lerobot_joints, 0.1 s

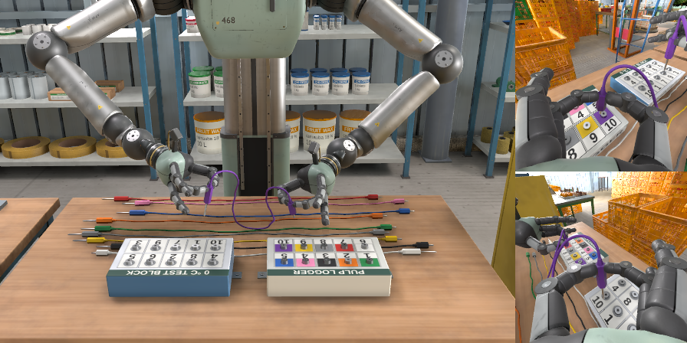R joints 52 58 -106 109 23 3 143, 516 -78 200, 56 79 -26, 82 -57 3, 7, tips 0 -14 129, 23 79 144, 0 11 131, -23 79 144. L joints 43 52 -110 107 46 -11 135, 514 101 157, 79 -57 -24, -60 -80 -8, 7, tips 0 15 128, 23 -76 146, 0 -10 131, -23 -87 141. Torso joints 880. Base. Camera 1563 67 671, -92 -3 -38, -3 100 -2
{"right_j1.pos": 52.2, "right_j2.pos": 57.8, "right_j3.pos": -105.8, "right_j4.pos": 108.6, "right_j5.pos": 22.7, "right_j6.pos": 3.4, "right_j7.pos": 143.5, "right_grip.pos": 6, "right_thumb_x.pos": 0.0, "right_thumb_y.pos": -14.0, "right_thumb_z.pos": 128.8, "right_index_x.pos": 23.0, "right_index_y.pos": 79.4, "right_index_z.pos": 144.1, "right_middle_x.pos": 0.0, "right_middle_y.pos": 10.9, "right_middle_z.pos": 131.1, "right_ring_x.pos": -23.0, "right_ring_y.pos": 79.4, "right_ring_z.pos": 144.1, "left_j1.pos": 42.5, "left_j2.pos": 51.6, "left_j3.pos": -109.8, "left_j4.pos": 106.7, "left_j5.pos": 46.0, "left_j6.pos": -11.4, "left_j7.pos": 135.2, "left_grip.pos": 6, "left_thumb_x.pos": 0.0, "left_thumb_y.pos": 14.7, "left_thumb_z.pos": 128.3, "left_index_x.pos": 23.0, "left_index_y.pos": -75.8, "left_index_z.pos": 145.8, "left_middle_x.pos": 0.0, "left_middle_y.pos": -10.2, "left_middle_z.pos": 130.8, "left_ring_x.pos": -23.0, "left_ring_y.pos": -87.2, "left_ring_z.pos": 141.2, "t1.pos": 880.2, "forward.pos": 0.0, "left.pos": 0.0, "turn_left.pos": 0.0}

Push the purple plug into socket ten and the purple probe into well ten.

{"right_j1.pos": 49.3, "right_j2.pos": 51.5, "right_j3.pos": -104.4, "right_j4.pos": 101.9, "right_j5.pos": 26.9, "right_j6.pos": 5.1, "right_j7.pos": 145.0, "right_grip.pos": 0, "right_thumb_x.pos": 0.0, "right_thumb_y.pos": -1.0, "right_thumb_z.pos": 119.8, "right_index_x.pos": 23.0, "right_index_y.pos": 78.4, "right_index_z.pos": 144.2, "right_middle_x.pos": 0.0, "right_middle_y.pos": -11.1, "right_middle_z.pos": 116.1, "right_ring_x.pos": -23.0, "right_ring_y.pos": 78.4, "right_ring_z.pos": 144.2, "left_j1.pos": 39.6, "left_j2.pos": 45.0, "left_j3.pos": -107.5, "left_j4.pos": 98.5, "left_j5.pos": 49.8, "left_j6.pos": -9.4, "left_j7.pos": 138.2, "left_grip.pos": 0, "left_thumb_x.pos": 0.0, "left_thumb_y.pos": 2.7, "left_thumb_z.pos": 121.3, "left_index_x.pos": 23.0, "left_index_y.pos": -76.8, "left_index_z.pos": 145.9, "left_middle_x.pos": 0.0, "left_middle_y.pos": 8.8, "left_middle_z.pos": 117.8, "left_ring_x.pos": -23.0, "left_ring_y.pos": -88.3, "left_ring_z.pos": 140.5, "t1.pos": 880.8, "forward.pos": 0.1, "left.pos": 0.0, "turn_left.pos": 0.0}
